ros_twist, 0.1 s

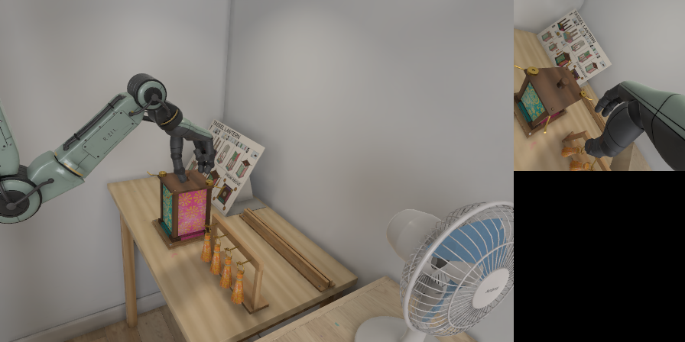R 519 122 285, 13 -14 -98, 83 55 4, 61, tips 19 15 149, 31 94 150, 8 96 150, -13 48 79. Base. Camera 340 -715 660, 37 84 -39, 93 -36 10

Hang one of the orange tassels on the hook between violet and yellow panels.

twist: {linear: {x: -0.046, y: -0.077, z: 0.006}, angular: {x: -0.25, y: -0.09, z: 0.95}}
gripper: {position: 0.044}
thumb: {thumb_x: -0.002, thumb_y: 0.029, thumb_z: 0.000}
index: {index_x: 0.000, index_y: -0.034, index_z: 0.000}
middle: {middle_x: 0.000, middle_y: -0.035, middle_z: 0.000}
ring: {ring_x: 0.000, ring_y: 0.000, ring_z: 0.000}
cmd_vel: {linear: {x: 0.000, y: 0.000}, angular: {z: 0.00}}
